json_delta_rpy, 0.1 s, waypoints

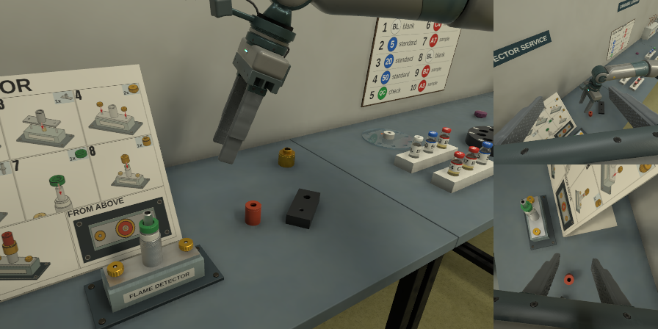R 702 -146 153, 14 33 -93, 91 -41 -1, 62. L 555 39 590, 60 -58 -55, -67 -74 5, 128. Camera 238 143 402, 72 -52 -46, -57 -82 3

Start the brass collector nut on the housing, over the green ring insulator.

{"right": {"position": {"x": 26.2, "y": -64.1, "z": -24.0}, "rotation": {"roll": -5.4, "pitch": 2.1, "yaw": 16.9}}, "left": {"position": {"x": 1.0, "y": 0.6, "z": 0.3}}}
